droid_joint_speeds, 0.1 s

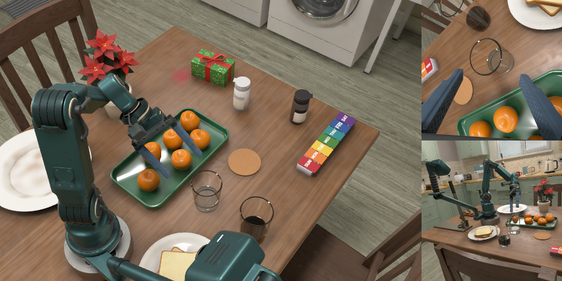R joints -34 5 133 -42 63 11, 233 -49 139, 18 -61 -78, -70 47 -53, 80. Camera -170 -455 917, 49 39 -78, 63 -78 0

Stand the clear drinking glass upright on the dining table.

[-0.18, 0.62, -0.02, -0.20, -0.06, -1.17, 0.00]
